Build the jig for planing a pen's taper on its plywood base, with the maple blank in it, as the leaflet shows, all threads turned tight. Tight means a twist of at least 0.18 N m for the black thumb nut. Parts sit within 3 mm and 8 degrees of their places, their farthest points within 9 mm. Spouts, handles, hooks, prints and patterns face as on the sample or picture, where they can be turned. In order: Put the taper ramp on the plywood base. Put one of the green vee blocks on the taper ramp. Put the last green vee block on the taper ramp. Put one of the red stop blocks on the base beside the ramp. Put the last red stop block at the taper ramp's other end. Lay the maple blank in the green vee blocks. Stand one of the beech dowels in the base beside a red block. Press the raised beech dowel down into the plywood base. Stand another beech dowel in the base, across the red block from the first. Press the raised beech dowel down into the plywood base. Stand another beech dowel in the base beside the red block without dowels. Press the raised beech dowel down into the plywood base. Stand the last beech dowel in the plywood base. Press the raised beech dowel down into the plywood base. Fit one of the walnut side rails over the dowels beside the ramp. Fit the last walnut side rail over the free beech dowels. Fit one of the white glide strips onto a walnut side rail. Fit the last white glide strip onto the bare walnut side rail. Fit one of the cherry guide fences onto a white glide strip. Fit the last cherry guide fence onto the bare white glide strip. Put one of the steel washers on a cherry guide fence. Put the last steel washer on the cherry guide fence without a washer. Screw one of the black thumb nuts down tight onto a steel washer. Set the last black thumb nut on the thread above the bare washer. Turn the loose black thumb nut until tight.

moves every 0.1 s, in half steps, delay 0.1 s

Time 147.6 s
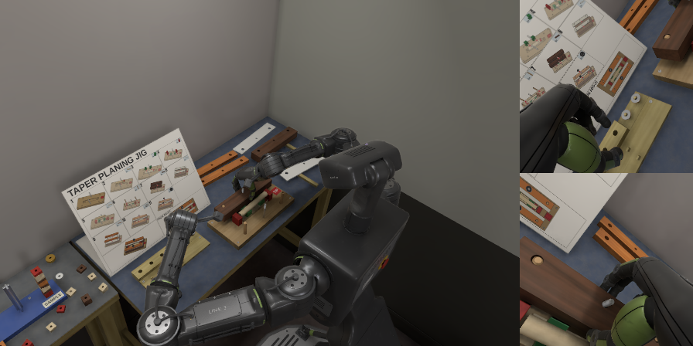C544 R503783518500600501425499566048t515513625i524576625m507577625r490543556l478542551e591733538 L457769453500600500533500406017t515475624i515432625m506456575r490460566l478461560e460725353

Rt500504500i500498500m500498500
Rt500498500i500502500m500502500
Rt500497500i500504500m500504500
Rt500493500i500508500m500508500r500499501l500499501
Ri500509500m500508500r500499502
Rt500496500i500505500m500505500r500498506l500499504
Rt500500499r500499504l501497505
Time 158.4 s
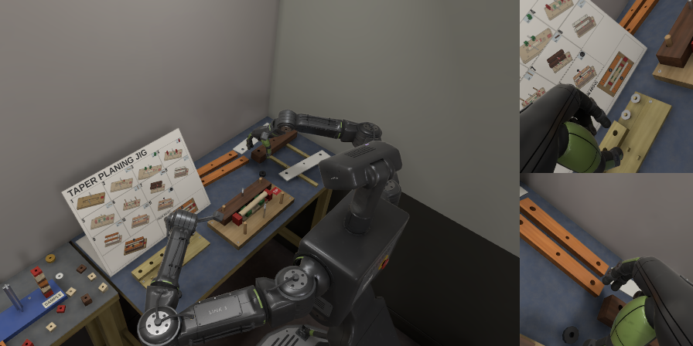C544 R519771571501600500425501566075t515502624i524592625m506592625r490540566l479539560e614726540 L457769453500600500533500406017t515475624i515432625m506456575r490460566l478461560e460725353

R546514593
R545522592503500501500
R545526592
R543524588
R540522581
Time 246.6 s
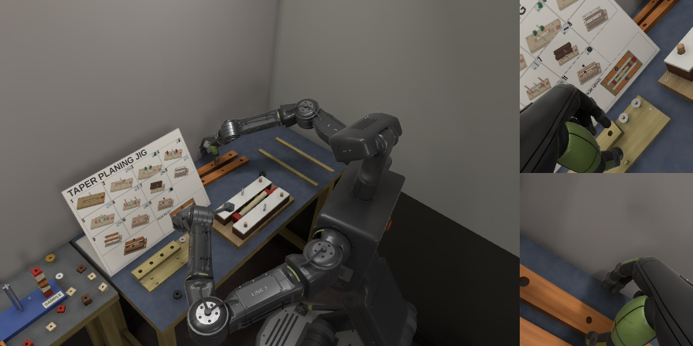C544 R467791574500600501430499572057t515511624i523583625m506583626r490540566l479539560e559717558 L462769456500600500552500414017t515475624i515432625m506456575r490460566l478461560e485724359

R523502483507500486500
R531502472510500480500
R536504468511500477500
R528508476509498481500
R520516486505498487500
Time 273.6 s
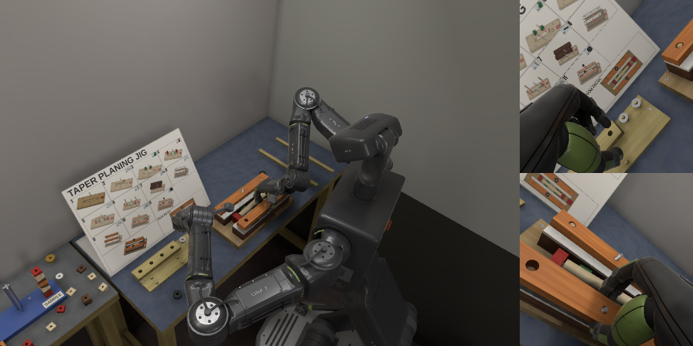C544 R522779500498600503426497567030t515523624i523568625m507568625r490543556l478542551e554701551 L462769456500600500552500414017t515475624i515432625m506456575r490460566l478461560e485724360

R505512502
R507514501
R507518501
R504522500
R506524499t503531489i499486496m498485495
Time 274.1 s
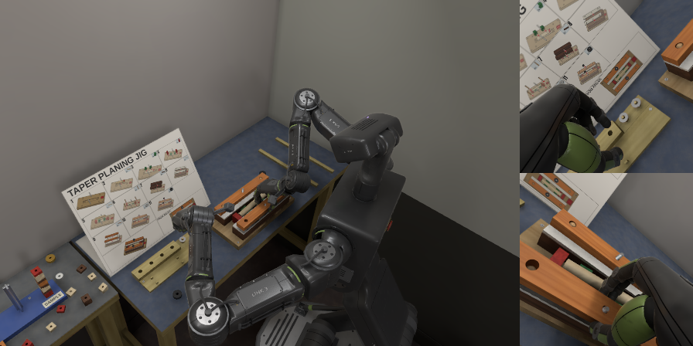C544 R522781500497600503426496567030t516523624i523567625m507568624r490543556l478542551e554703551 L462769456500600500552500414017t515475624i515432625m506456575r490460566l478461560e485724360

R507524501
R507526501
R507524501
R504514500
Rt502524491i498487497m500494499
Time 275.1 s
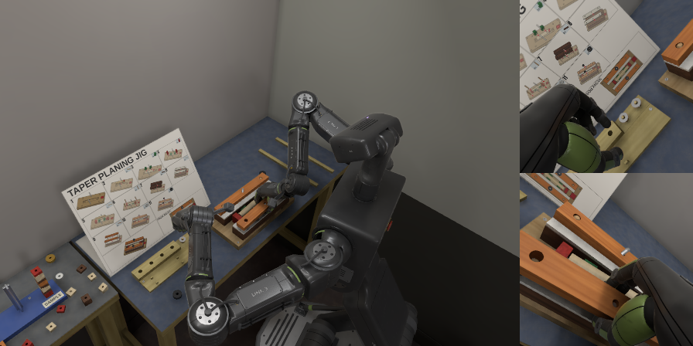C544 R523784500499600501425498566013t516531623i524562624m506557622r490543556l478542551e554705552 L462769456500600500552500414017t515475624i515432625m506456575r490460566l478461560e485724360

R503496501t500497500i500503500m500503500
R503494501t500495500i500505500m500505500
R503490501t500488501i500513501m500517502r500498503l500499503
R507476506t500486501i500511501m500520502r500497504
R512464512499500498500t499487501m500515502r500498506l501498506e526468512
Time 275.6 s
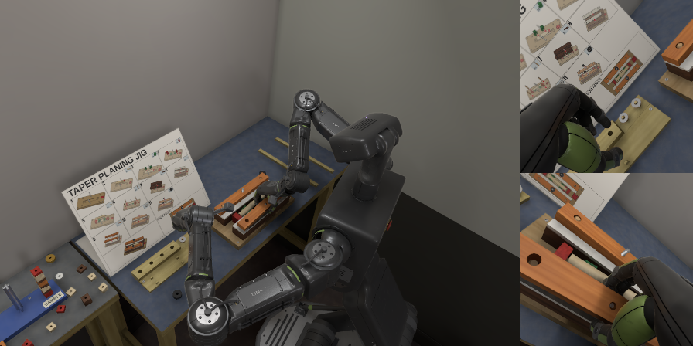C544 R523781501499600500424499565038t516520623i523573625m506572624r490541559l478541553e556703553 L462769456500600500552500414017t515475624i515432625m506456575r490460566l478461560e485724360

R513458514t499496501i500502501m501508501l500499503
R512460512497500499500t500501501i500501501m501500501r500500503
R510476507r500500502l500500502
Rt500502500m500497500r500500502
Rr500500502
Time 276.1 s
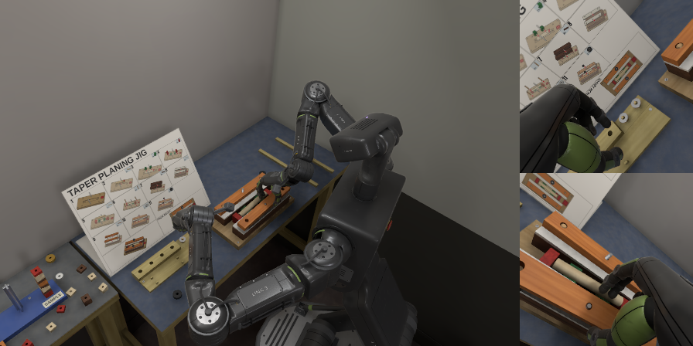C544 R525774503500600499424501565045t515517625i524576626m507577625r490540564l478540557e562698556 L462769456500600500552500414017t515475624i515432625m506456575r490460566l478461560e485724360

Rr500500502l500500502
hold
Rr500500501
R503500501l501499501
R504500503
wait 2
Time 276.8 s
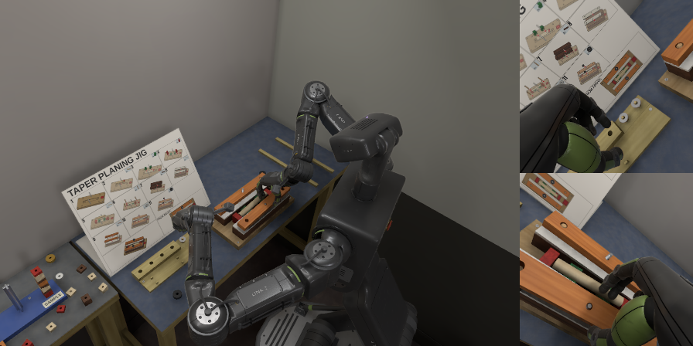C544 R525774503500600499424501565044t515517624i524576626m506576625r490540566l479539560e562698556 L462769456500600500552500414017t515475624i515432625m506456575r490460566l478461560e485724360

hold
R506494504t500512500i500487500m500488500
R511492508
R512494512t500512500i500487500m500488500
R510496513t500504500m500495500
R510498511t500503500m500497500
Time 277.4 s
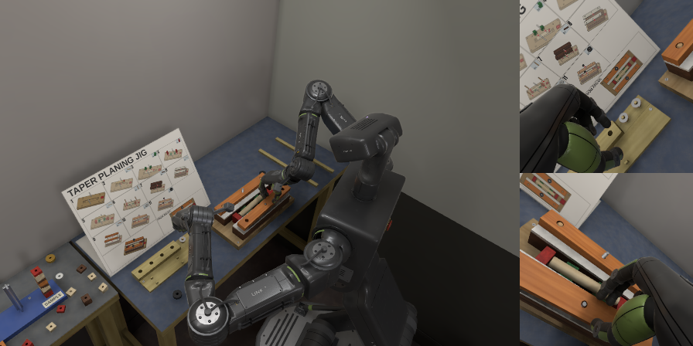C544 R526773505500600499424501565021t515528624i524564626m506565625r490540566l479539560e565697558 L462769456500600500552500414017t515475624i515432625m506456575r490460566l478461560e485724360

R510498511t500502499i500497499
R510498511502500499500t501511497i499494498m500494498r500500498l500501498
R507498510t500503499i500499499m500498499r499500500l500501500
R505500506t501508498i499497499m500496499r500500498l500500498
Rt499496502i501504501m500503501r500500501l500499501
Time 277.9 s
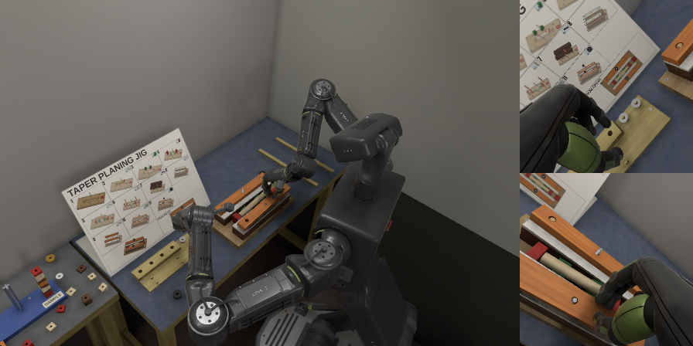C544 R528773508500600500424501565007t516536623i523557624m506559624r490540565l479540559e568697560 L462769456500600500552500414017t515475624i515432625m506456575r490460566l478461560e485724360

hold
Rm500503501
hold
Rt500499500
B499501499
B492504494
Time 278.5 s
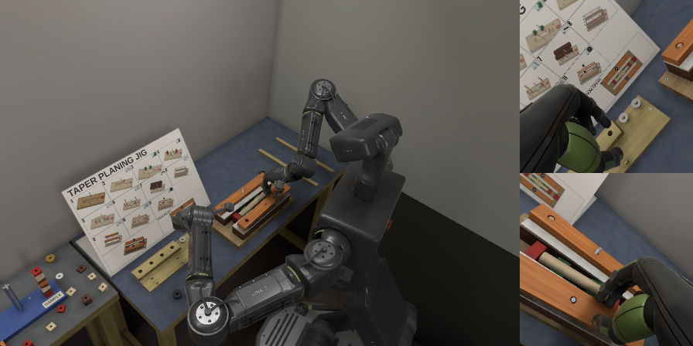C544 R528773508501600500424501565014t515533625i524561625m506562625r490540566l479539559e568698560 L462769456500600500552500414017t515475624i515432625m506456575r490460566l478461560e485724360

B480509487
R506494495500500500500 B473513482
B475513484
R504496494 B487507492
hold
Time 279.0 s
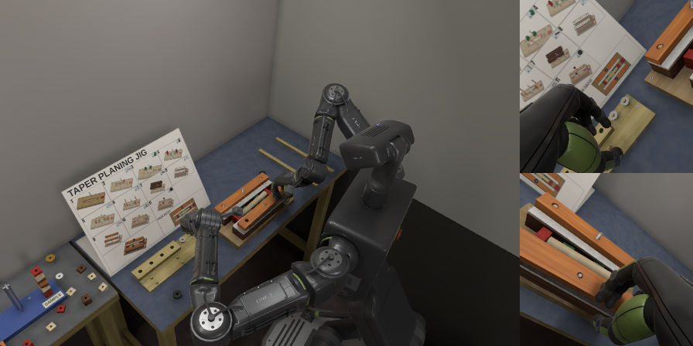C544 R538773501500600499427501569014t515532624i524561625m506562625r490540566l479539559e580697552 L470769452499600500548501412017t515475624i515432625m506456575r490460566l478461560e488724355

hold
hold
hold
hold
hold
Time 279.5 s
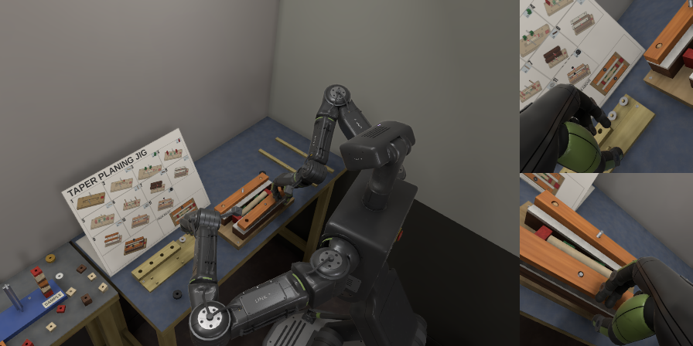C544 R537774502501600499428502569014t515532624i524561625m506562625r490540566l479539559e580698552 L469770454500600500547500412017t515475624i515432625m506456575r490460566l478461560e488724355

hold
hold
hold
R492500512500498500500
R483498521500496500500
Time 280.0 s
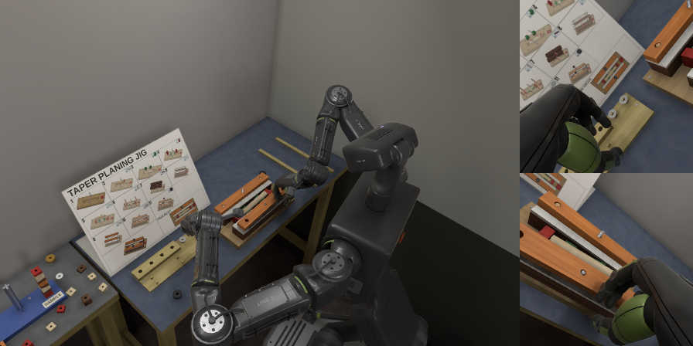C544 R538773501501600499428501569014t515532624i524561625m506562625r490540566l479539559e581698552 L469769453500600500547500412017t515475624i515432625m506456575r490460566l478461560e488724355

R477498526500496500500
R472498531501496502500 L504496498
R473500528499496503500
R480502523498496501500
R491506513
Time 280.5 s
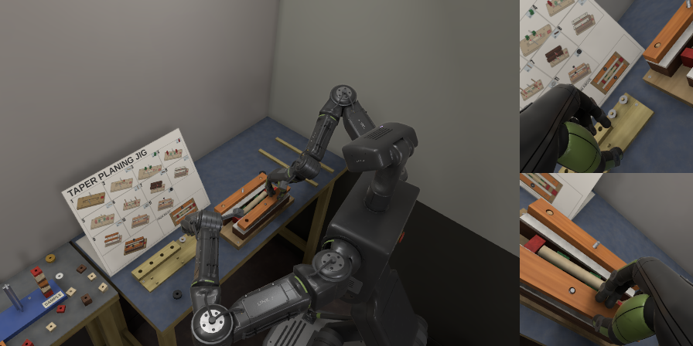C544 R530774509501600499425501566014t515532624i524561625m506562625r490540566l479539559e587700555 L469769452500600500547500412017t515475624i515432625m506456575r490460566l478461560e488724355

R499512503
R505510496501506502500e487500495
R506506493500510500500
R505508496500508500500
R503514496
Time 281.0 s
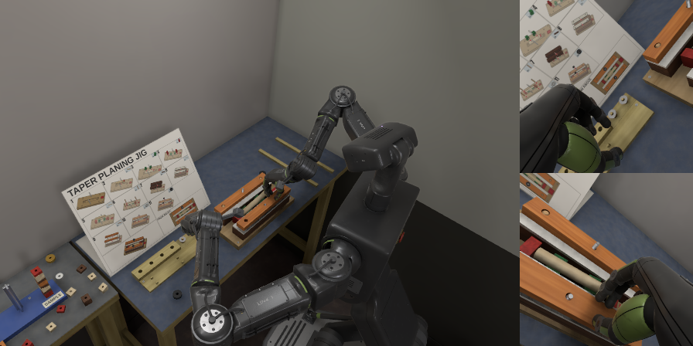C544 R529776510500600499427501568015t515532624i524562626m506561625r490540566l479539559e585700555 L469769452500600500547500412017t515475624i515432625m506456575r490460566l478461560e488724355

R504512498t501500500i499499500
hold
Rt502500500
Ri500499500
Rt503500500
R504502498m500501501
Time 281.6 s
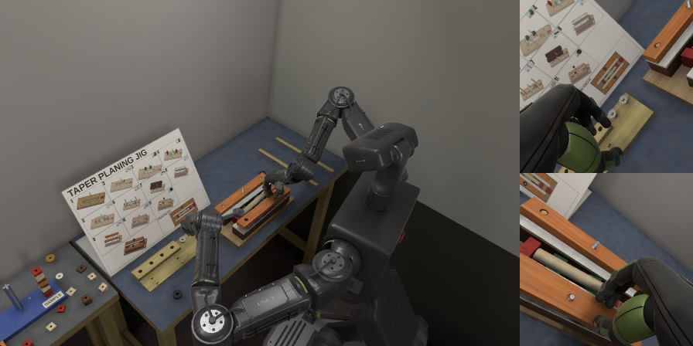C544 R529776509500600499428500569015t513532624i523562625m506561625r490540566l479539559e584701555 L469769452500600500547500412017t515475624i515432625m506456575r490460566l478461560e488724355

R503492496
R495490489500498500500t503500500
R486490480500494500500t500500501
R476494472501494502500t499500500i500501500m500500499
R472494469501494502500
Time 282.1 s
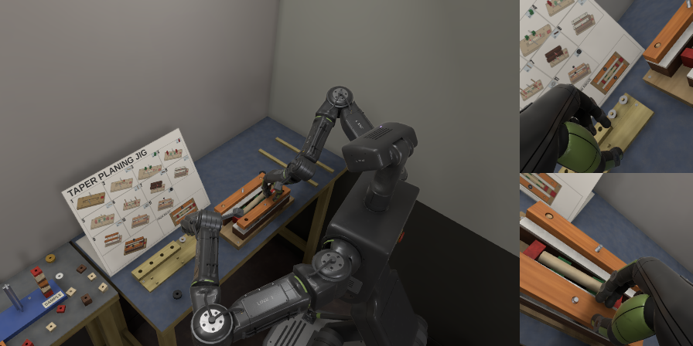C544 R528775507500600499426501568015t517532624i523561626m506562626r490540566l479539559e582700553 L469769453500600500547500412017t515475624i515432625m506456575r490460566l478461560e488724355

R476498472
R484502479500498500500e471496480
R493508490
R500510500
R506510504
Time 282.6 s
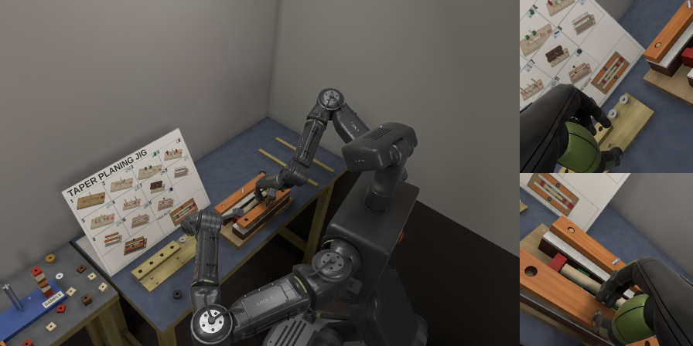C544 R521776501500600500424500565016t515532624i523562625m506562625r490540566l479539559e574700549 L469769452500600500547500412017t515475624i515432625m506456575r490460566l478461560e488724355

R509512505
R508516507m500500501
R508520507t499500500
R510526507
R510532507
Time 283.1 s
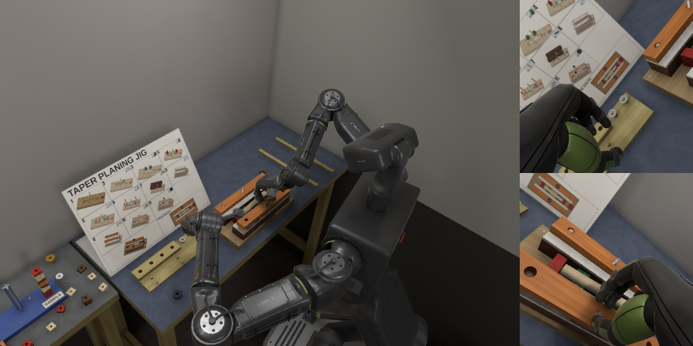C544 R521776501499600499424499565015t516531624i523561625m506561624r490540566l479539559e575701549 L470769452500600500547500412017t515475624i515432625m506456575r490460566l478461560e488724355

Rt498502500
Rt499502500i500501500
Rt499506499i500498500m500499501r500500499l500501499
Rt500511497i500496499m500497499r500500497l501501498
R509530505t500513496i499495499m500496499l501501497
R508520503r500500497
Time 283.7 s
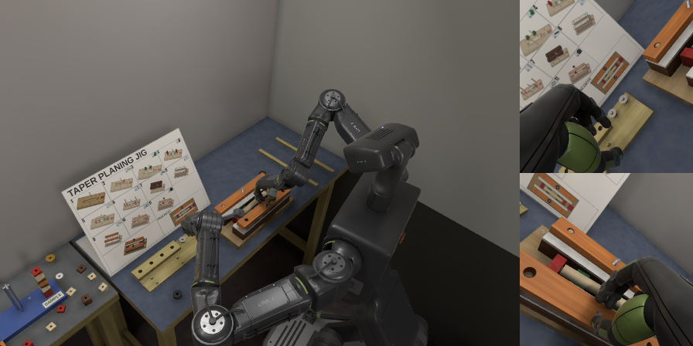C544 R521776501498600499424499565015t516530624i524560625m506559624r490540565l479539559e575701550 L470769452500600500547500412017t515475624i515432625m506456575r490460566l478461560e488724355

R504506500t500510498i499496499m500499500r500500497l501500498
R500496496t500504499r500500497l500500498
R496488486502500499500t500500501m500501501r500500497l500500498
R486486474t500491503i501503501m500505502r500500505l500499504
R478492466t499491503r500501504e465492472
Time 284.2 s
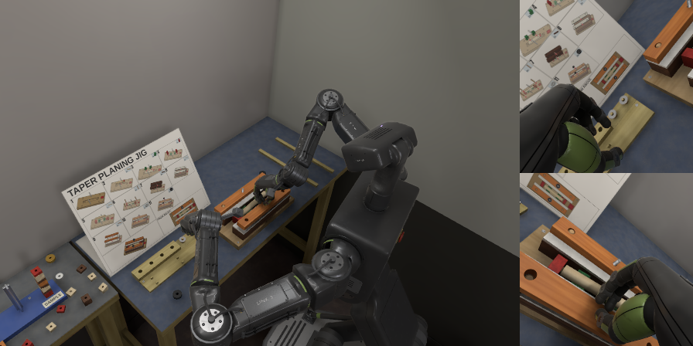C544 R520775499500600499424500565003t516540622i523557624m506557624r490540560l479540555e571700547 L469769453500600500547500412017t515475624i515432625m506456575r490460566l478461560e488724355

R485496476r500501504
Rt500498500i500501500r500500502
hold
hold
R499500494
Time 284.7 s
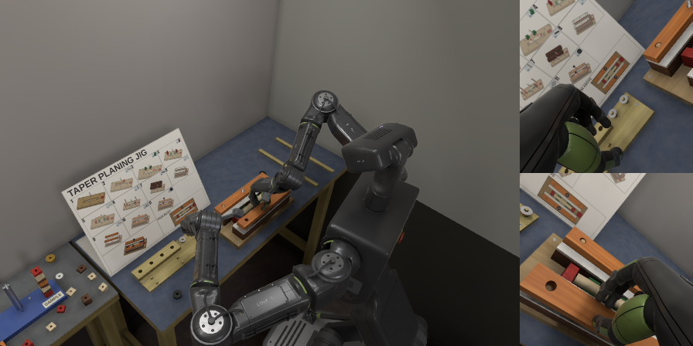C544 R517774495500600500424500565015t515532624i524562625m506562625r490540566l479539560e568699544 L469769452500600500547500412017t515475624i515432625m506456575r490460566l478461560e488724355

R492500484
R491506486
R499512498
R506514504
R509516505
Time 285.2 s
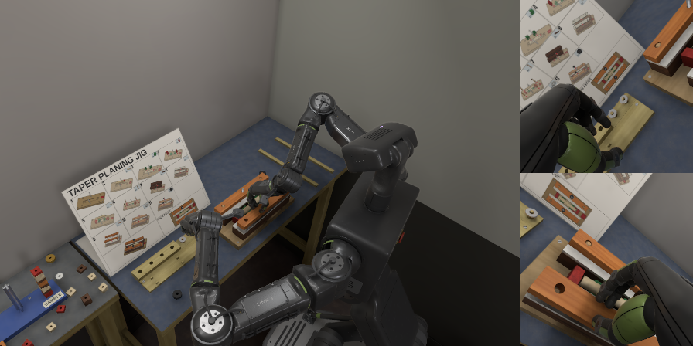C544 R515776493499600500424500565015t515531624i524561625m506562625r490540566l479539560e566700542 L469769452500600500547500412017t515475624i515432625m506456575r490460566l478461560e488724355

R507520506
R506518504
R506514504
Rt498501500m500502501
hold
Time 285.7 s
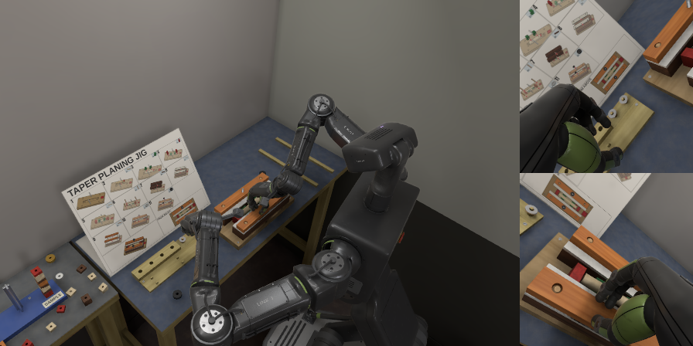C544 R516778493499600500424500565015t516532624i524561625m506561625r490540566l479539560e565702543 L469769452500600500547500412017t515475624i515432625m506456575r490460566l478461560e488724355

Ri500501500
hold
R506500504i500500501m500501501
R506486504t498501500i500500501
R511480510i500499500m500501501
R523486520t501500500
R535494537t501500500m500499500e542492529
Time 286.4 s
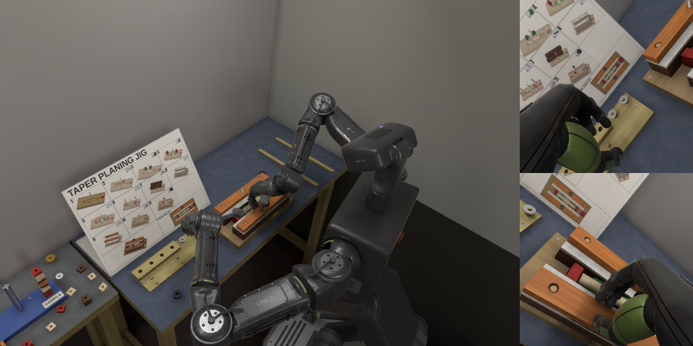C544 R517776495500600500424500565015t514532624i524561626m506562626r490540566l479539560e569701545 L469769453500600500547500412017t515475624i515432625m506456575r490460566l478461560e488724355

R545498550e558494539
R557498562e581496551
R564496572e600502553
R563496570e606508548
R555496561499500498500e597508534
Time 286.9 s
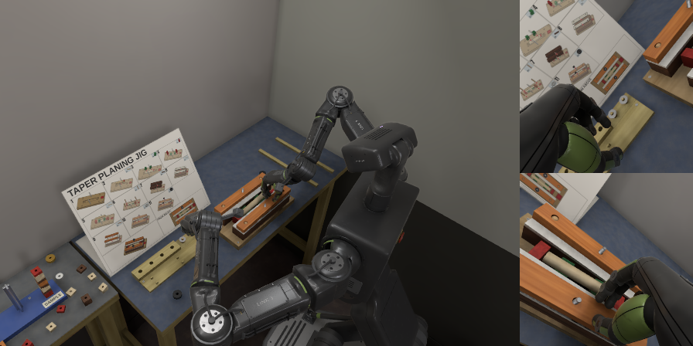C544 R529775509500600500424500565014t515532624i524561625m506561626r490540566l479539560e586700555 L469769452500600500547500412017t515475624i515432625m506456575r490460566l478461560e488724355

R541498545
R528498531
R517506517
R507514506
R503520501
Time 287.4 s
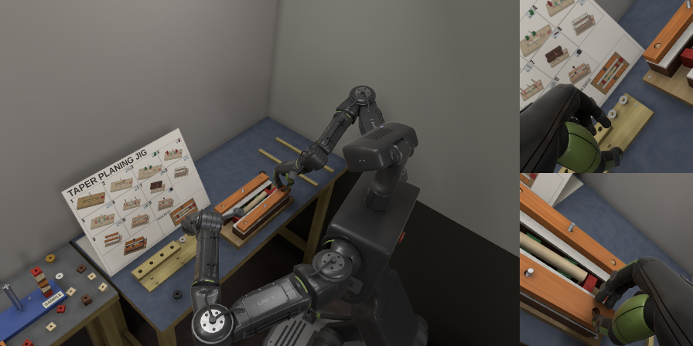C544 R539776521500600499424501565014t515532624i524561625m506561626r490540566l479539560e605703561 L470769453500600500547500412017t515475624i515432625m506456575r490460566l478461560e488724355

R502520499
R502520499
R504520498
R504522498m500501500 L502498499
Ri500502500m500502500
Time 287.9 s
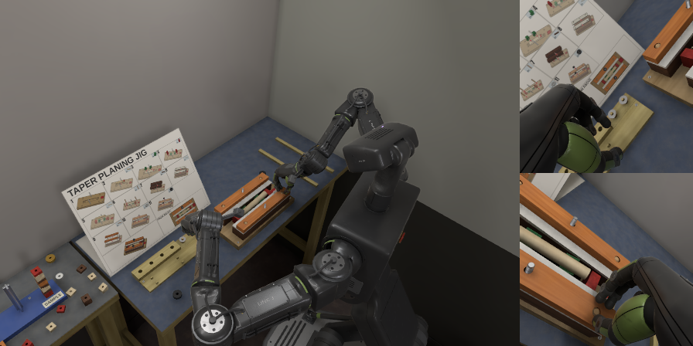C544 R539779521499600500424500565013t515532624i523560625m506560625r490540566l479539560e604705562 L470769452499600500547500412017t515475624i515432625m506456575r490460566l478461560e488724355

hold
R504522500i501502501
Rt501501500m500501500
Rt501505499i500499500m500498500r500500499l500501499 Lt500502500i500497500m500500501
Rt502510497i500497499m500495498r500500497l500500497 Lt500511502i500486502m500499514
Rt502512497i499496499l501500497 Lt500524502i503477502m499482538
Rr500500497l501500497 Lt500531499i506470499m497452547
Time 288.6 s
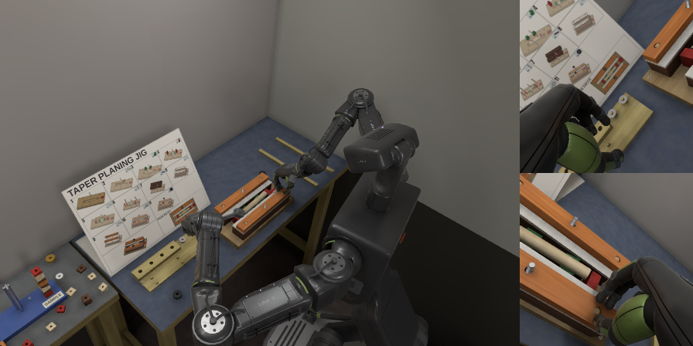C544 R539780521499600500424499565004t515539622i523559624m506557623r491540564l479539557e604706562 L470769452500600500547500412034t515486626i516418628m506455591r490460566l478461560e488724355

Rr500500497l501501497 Lt500526497i508476497m498442535
Ri500499500m500499500 Li506485497m502459514
Rr500500497l500500498 Lt500507498m503477501
Rr499500497l500500498
Rl500500498
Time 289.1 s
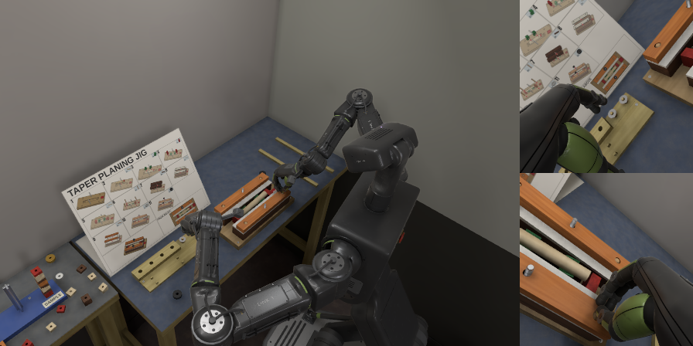C544 R538780521498600500424499565000t516544621i522556623m506556623r491540559l479540554e604706562 L470769452500600500547500412096t515512623i523395624m506396625r490460566l478461560e488724355

Rt498487504i501506503m500506503r500500504l500499504 Lm500498500
R510508498t498475504i502517503m500517503l500499505 L498498505500498500500t500486501i500510501m500510500
R510486498t498466503i502525503m500525503r500500505e503484496 L488498517500492500500t500484501i500512501m500512500
R504464500t499469501i501526501m500524501e508472494 L474498530500484500500t500485501i500512500m500512500
R497450504t500487500i500509500m500509500r500500502l500500502 L460498543500476500500t500488500i500510500m500512500
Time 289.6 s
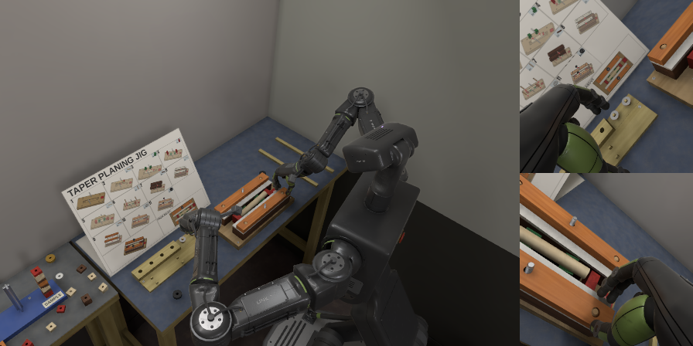C544 R539776521501600500424501565049t515515625i524578626m506578626r490540564l479539558e605703561 L466769456500600500553500415077t515497624i523407626m506405625r490460566l478461560e486724359

R487456519500498500500t500503500i499497500m500497500r500500502 L451506551500472500500t500486500i500511500m500512500
R466472549500496500500t500508500i500493500 L450524554498470501500t500487500i500512500m500512500
R445484572501494502500t500507500m500495500r500501501e521502503 L455544550498472501500t500495500i500511500m500512500
R438492584501492502500e512502501 L463562539501478502500t500498500i500505500m500505500
R436494585501492502500e501504502 L475568527501484502500t500498500i500505500m500505500
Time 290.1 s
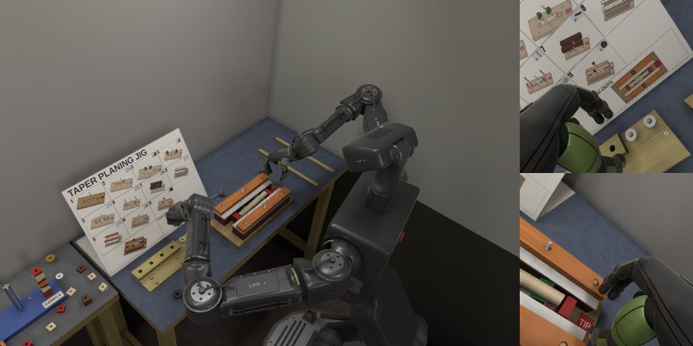C544 R530770533501600500422500563042t515518624i524575625m506575626r490540566l479539559e610701561 L454776469500600499571499430048t515484625i523422626m506421625r490460566l478461560e481727374

R437494582501492502500e489506501 L486554513500490500500m500503500
R435496583501492502500e478506499 L494534505t500499500m500502500
R436498585501492502500e471506498 Lt500499500m500501500
R437498582501492502500e463506497 L502502499501500502500t500499500
R438498580501494502500e458508495
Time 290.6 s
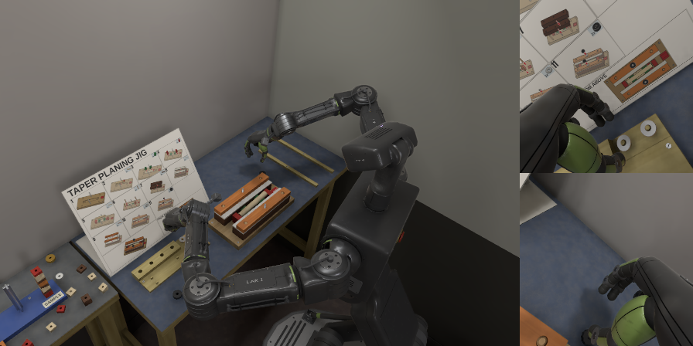C544 R510769560501600500417501556041t515519624i524575625m506574626r490540566l479539559e605702561 L451787472500600499576500434043t515482624i523425626m506425625r490460566l478461560e480732380

R445498572502494504500e460510494
R458498553
R475498532503498501500
R488496512
hold
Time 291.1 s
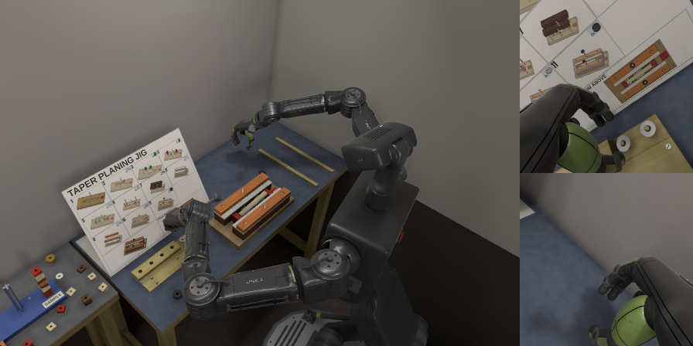C544 R500769573500600501415500553041t515519624i524575625m506574626r490540566l479539559e597704560 L451787472500600499576500434042t515482624i523425626m506425625r490460566l478461560e480732380

hold
hold
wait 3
R503498496
hold
R501498497
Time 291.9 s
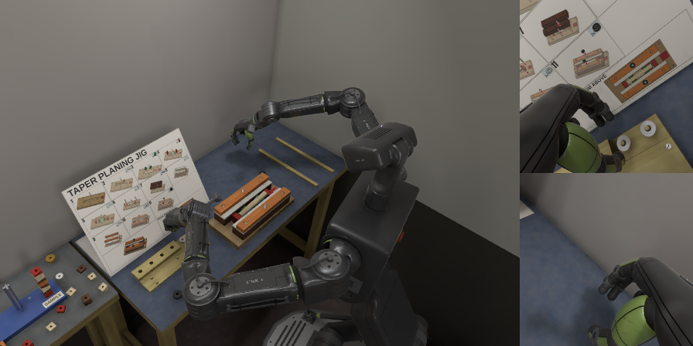C544 R500769573500600501415499553041t515519624i524575625m506574626r490540566l479539559e597704560 L451787472500600499576500434042t515482624i523425626m506425625r490460566l478461560e480732380

hold
Lt500496500i500504500m500504500
L501514497t500495500i500505500m500505500
L503532496t500495500i500505500m500505500
L505540496t500495500i500506500m500505500
L503538496t500496500i500506500m500505500
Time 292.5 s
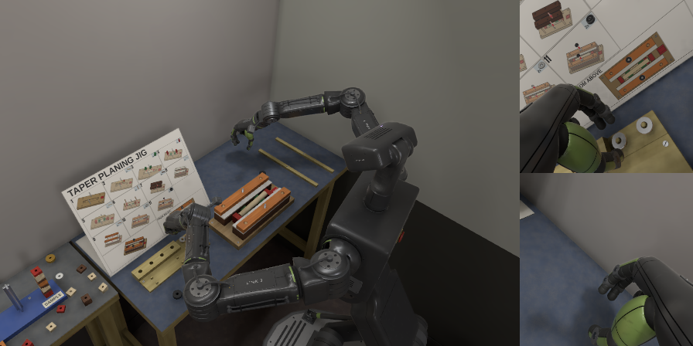C544 R500769573500600501415499553041t515519624i524575625m506574626r490540566l479539559e597704560 L451793471500600499576500434031t515476625i523431626m506430625r490460566l478461560e481735380

L501524497t500496500i500506500m500505500
Lt500495500i500506500m500505500
Lt500495500i500506500m500505500
Lt500495500i500506500m500505500
Lt500500499i500501500m500505500
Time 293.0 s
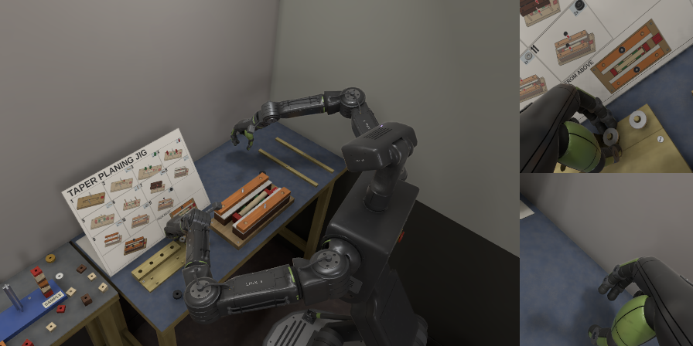C544 R500769573500600501415499553041t515519624i524575625m506574626r490540566l479539559e597704560 L451797471500600499576500434019t515471625i524439626m506438626r490460566l478461560e481737380

Lt500498499i500502499m500501499
L502498499t500493498i500504498m500502498r500500499l500500499
Lt501490498i499505498r500500497l501500497
Lt501492498i499504499m500502499
Lt501493499r500500497
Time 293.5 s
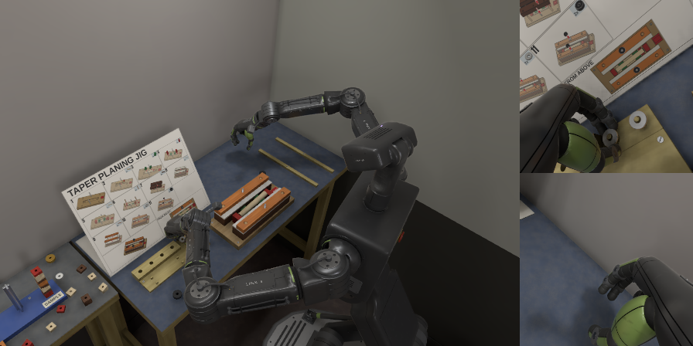C544 R500769573500600501415499553041t515519624i524575625m506574626r490540566l479539559e597704560 L451797471500600499576500434017t515470624i524440625m506438625r490460564l479461557e481737380

Lr500500497l500499498
Lm500503499
L502496499r500499498l500499498
L505484502l500499498e497488504
L510466507t501493498r500499499
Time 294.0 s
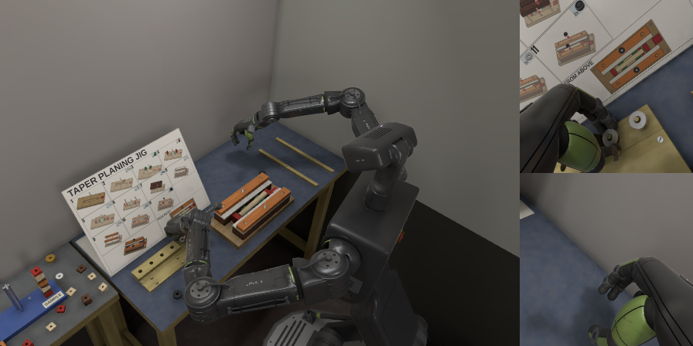C544 R500769573500600501415499553041t515519624i524575625m506574626r490540566l479539559e597704560 L452795472500600499576500434017t515470625i524440626m507438625r490460560l479460555e481736380

L525450521r500499498
L544438537
L556432549m499504499r500499499l500500499
L561430555t501492498
L568444561i499504499r500499499e496476568
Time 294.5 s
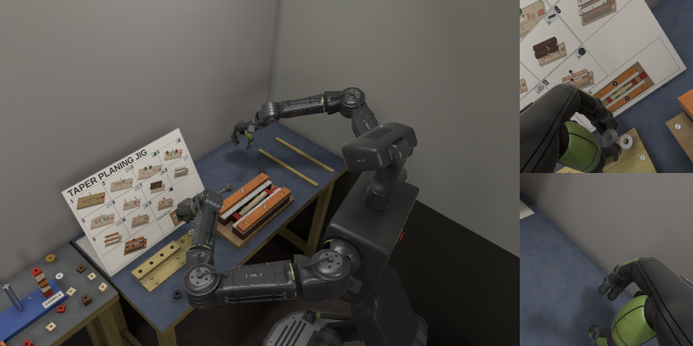C544 R500769573500600502415499553041t515519624i524575625m506574626r490540566l479539559e597704560 L461781481500600500576500434016t515470624i524440626m506438625r490458559l478459553e480731386

L574462565e501480577
L579478569e506490583
L579490571e512496587
L579498571e519498593
L579498571
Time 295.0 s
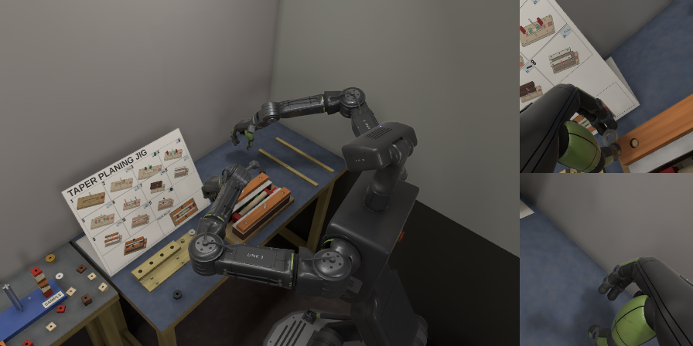C544 R500769573500600501415499553041t515519624i524575625m506574626r490540566l479539559e597704560 L482774500500600500576500435016t515470624i523440626m506438625r490458558l478459553e480727407

L579498569
L575496567
L558504548
L536508530
L518506514
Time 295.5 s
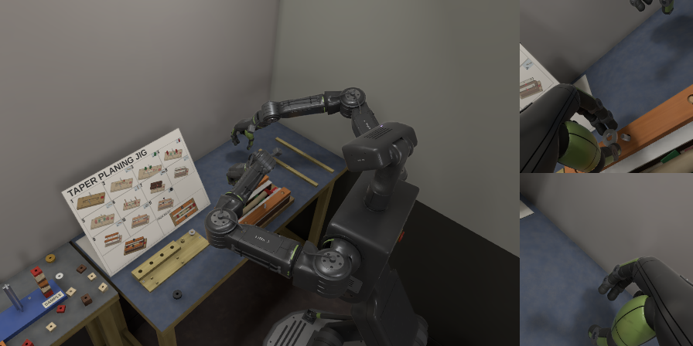C544 R500769573500600501415499553041t515519624i524575625m506574626r490540566l479539559e597704560 L501775519500600499576500435016t515470624i523440626m506438625r490458558l478459553e489728431

L505502502502500499500
hold
hold
hold
L503500496
L505502496
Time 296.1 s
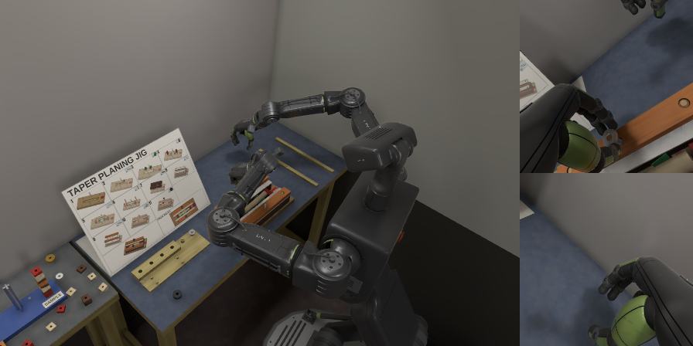C544 R500769573500600501415499553041t515519624i524575625m506574626r490540566l479539559e597704560 L502775519500600500576500435016t515470624i523440626m506438625r490458558l478459553e490729432

L504504494
L502506495e501498502
L501506497
L501504497
hold
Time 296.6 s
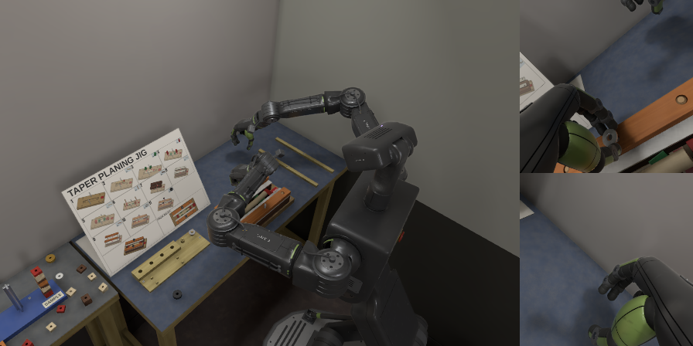C544 R500769573500600501415499553041t515519624i524575625m506574626r490540566l479539559e597704560 L502777519500600500576500435016t515470624i523440626m506438625r490458558l478459553e490729432

L501500497
hold
L501498497
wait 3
L501496497
hold
hold
